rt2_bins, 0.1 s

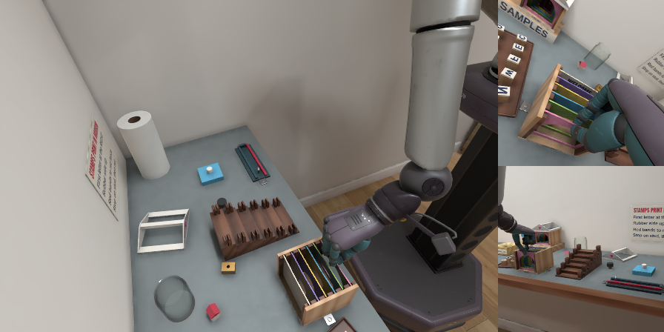R 549 179 94, 16 1 -99, 99 0 16, 0, tips 15 39 124, 17 51 125, 7 45 63, -10 43 56, -22 42 51. Base. Camera 752 406 628, -12 -72 -68, -97 23 -7

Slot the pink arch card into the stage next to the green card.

0 127 128 128 128 128 128 255 128 125 128 128 130 128 128 128 128 128 128 128 128 128 128 128 128 128
